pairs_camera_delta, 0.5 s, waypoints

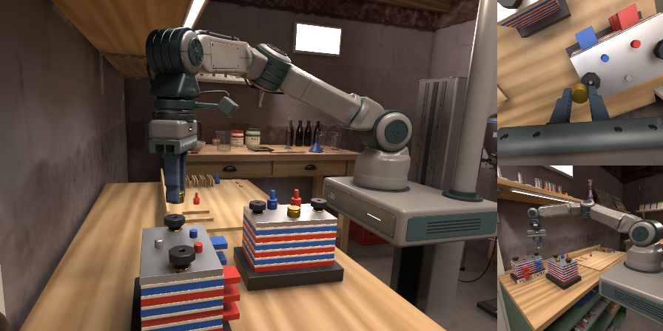R -122 45 526, -3 98 17, -6 17 -98, 24. Base. Camera 1180, 4 -98 -17

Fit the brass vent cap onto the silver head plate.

position x=+6 y=+31 z=-77 rotation rx=+0.7 ry=-21.2 rz=-3.4 grip=-12 | base forward=+0 left=+0 turn_left=+0.0
